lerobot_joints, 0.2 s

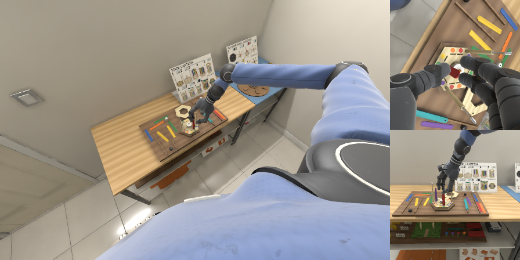R joints 68 61 -85 116 -57 -5 92, 654 -224 176, 11 44 -89, 66 64 39, 13, tips 0 -19 177, 15 17 178, -15 17 178. Torso joints 854. Base. Head -20 55. Camera 123 -34 878, 53 -19 -82, -34 -94 0
{"j1.pos": 67.9, "j2.pos": 60.8, "j3.pos": -84.8, "j4.pos": 116.4, "j5.pos": -57.4, "j6.pos": -5.0, "j7.pos": 92.4, "grip.pos": 9, "thumb_x.pos": 0.0, "thumb_y.pos": -18.7, "thumb_z.pos": 176.8, "index_x.pos": 15.2, "index_y.pos": 17.0, "index_z.pos": 177.7, "middle_x.pos": -15.2, "middle_y.pos": 16.9, "middle_z.pos": 177.8, "t1.pos": 853.8, "forward.pos": 0.0, "left.pos": 0.0, "turn_left.pos": 0.0, "pan.pos": -19.8, "tilt.pos": 55.1}

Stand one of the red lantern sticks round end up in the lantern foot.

{"j1.pos": 74.6, "j2.pos": 52.2, "j3.pos": -88.2, "j4.pos": 116.5, "j5.pos": -73.1, "j6.pos": -12.8, "j7.pos": 93.5, "grip.pos": 9, "thumb_x.pos": 0.0, "thumb_y.pos": -18.4, "thumb_z.pos": 176.6, "index_x.pos": 15.2, "index_y.pos": 17.0, "index_z.pos": 177.7, "middle_x.pos": -15.2, "middle_y.pos": 16.9, "middle_z.pos": 177.8, "t1.pos": 853.7, "forward.pos": 0.0, "left.pos": 0.0, "turn_left.pos": 0.0, "pan.pos": -19.7, "tilt.pos": 55.1}
